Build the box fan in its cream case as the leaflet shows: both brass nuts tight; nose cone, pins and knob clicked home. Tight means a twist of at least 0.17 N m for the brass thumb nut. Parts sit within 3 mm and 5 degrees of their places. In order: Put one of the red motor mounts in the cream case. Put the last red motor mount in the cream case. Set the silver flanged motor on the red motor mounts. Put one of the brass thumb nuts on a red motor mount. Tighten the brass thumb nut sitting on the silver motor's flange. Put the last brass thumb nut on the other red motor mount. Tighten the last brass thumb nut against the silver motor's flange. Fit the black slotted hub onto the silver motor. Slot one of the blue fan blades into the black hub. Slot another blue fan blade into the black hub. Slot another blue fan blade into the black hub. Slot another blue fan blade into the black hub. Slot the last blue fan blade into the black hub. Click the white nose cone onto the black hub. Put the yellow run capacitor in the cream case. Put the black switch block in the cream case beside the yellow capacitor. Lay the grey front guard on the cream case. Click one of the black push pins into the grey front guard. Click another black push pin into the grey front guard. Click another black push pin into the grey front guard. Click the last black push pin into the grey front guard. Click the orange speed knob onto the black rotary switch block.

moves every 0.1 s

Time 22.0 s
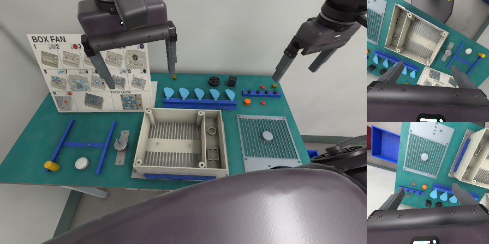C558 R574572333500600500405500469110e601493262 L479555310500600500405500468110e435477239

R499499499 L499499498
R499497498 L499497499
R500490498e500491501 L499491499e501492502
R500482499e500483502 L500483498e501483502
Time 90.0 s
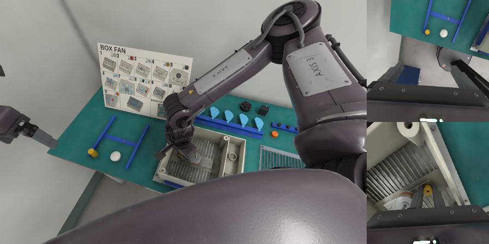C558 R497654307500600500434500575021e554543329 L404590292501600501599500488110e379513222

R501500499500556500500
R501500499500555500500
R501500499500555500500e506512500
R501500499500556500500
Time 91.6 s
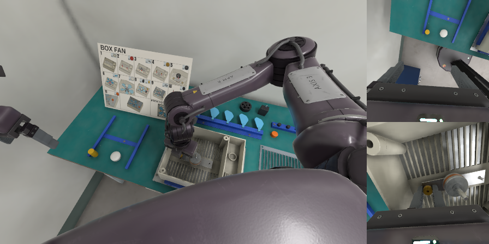C558 R497655307500600500589500454021e562558328 L404591292501600501599500488110e379513222

R501500499500534500500e500504499
R501500499500548500500e500501500
R501500499500555500500e499497501
R501500499500553500500
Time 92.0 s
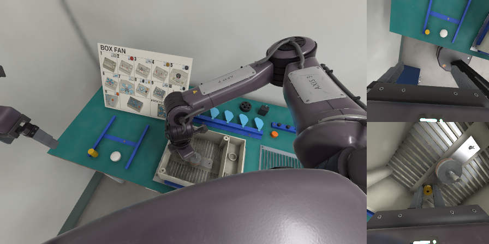C558 R497655307500600500542500409021e562558328 L404591292501600501599500488110e378513222

R501500499500540500500
R501500499500526500500e501502500
R501500499500519500500e496494501
R501500499500518500500e496494501
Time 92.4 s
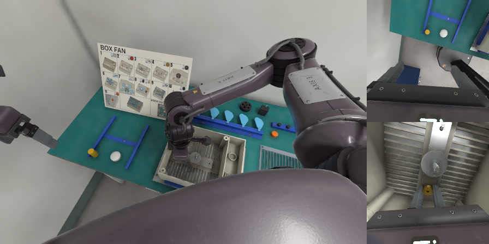C558 R497655307500600500495500400021e562558327 L404591292500600501599500488110e378513222

R501500499500518500500
R501500499500521500500
R501500499500534500500e501505499
R501500499500545500500
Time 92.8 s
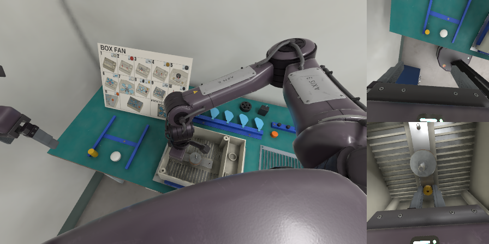C558 R497655307500600500458500409021e563559327 L404591292501600501599500488110e379513222

R501500499500538500500
R501500499500525500500
R501500499500518500500
R501500499500517500500
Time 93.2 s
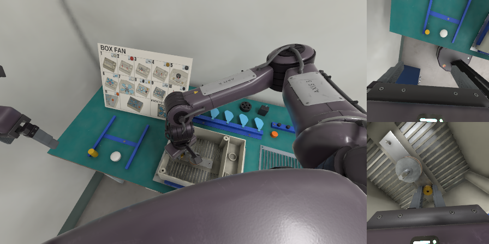C558 R497655307500600500422500437021e564562327 L404591292501600501599500488110e378513222

R501500500500517500500
R501500500500516500510
R501500500500511500507
R501500500500506500500
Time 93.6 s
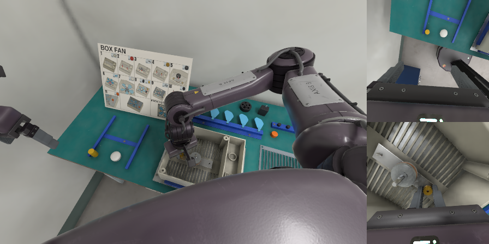C558 R497655307500600500411500455021e564564326 L404591292501600501599500488110e378513222

Re499497501
hold
hold
hold
hold
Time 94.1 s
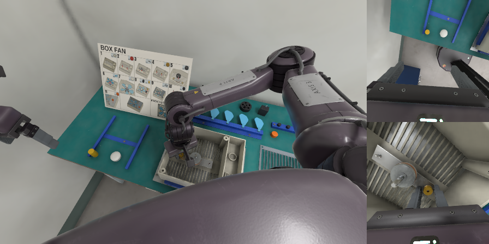C558 R497655307500600500409500458028e564563326 L404591292501600501599500488110e378513222

hold
R501499499500477500500
R501499499500453500500
R501500499500445500500e496489503
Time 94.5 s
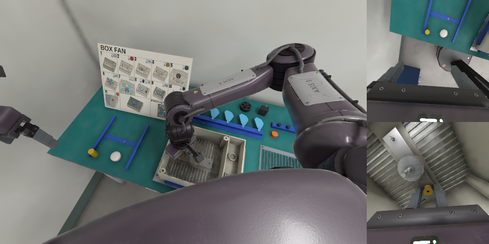C558 R497655307500600500437500422028e563562327 L404591292501600501599500488110e378513222

R501500499500445501500
R500499499500444501500
R501499500501445500500e494489502
R501500500501445500500
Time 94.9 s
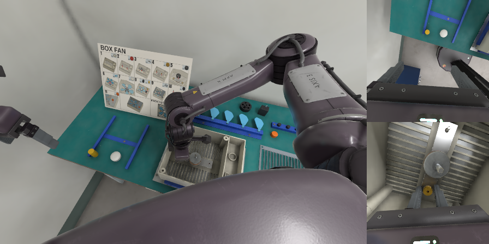C558 R497655307500600500518500402028e562557328 L404591292500600501599500488110e378513222

R500500499500445500500
R501499499500444500500e494487502
R501499500500444500500
R501499499500445500500
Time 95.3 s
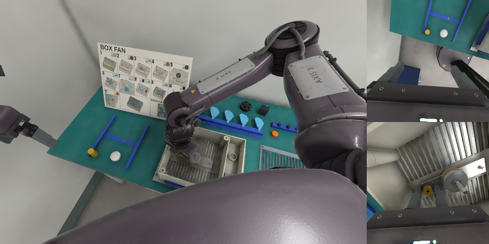C558 R497654307500600500586500449028e559551328 L404590292501600501599500488110e379513222

R501499499500445500500e492486501
R501500499500444501500
R501500500500445501500
R502500499501445500500e491487500
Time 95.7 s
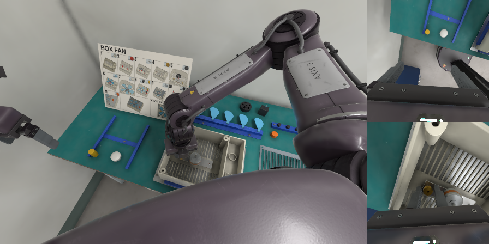C558 R497655307500600500595500531028e556546329 L404591292501600501599500488110e378513222

R501499499501444500500
R500499500500445500500
R501499500500445500500e499495500
R502499500500445500500
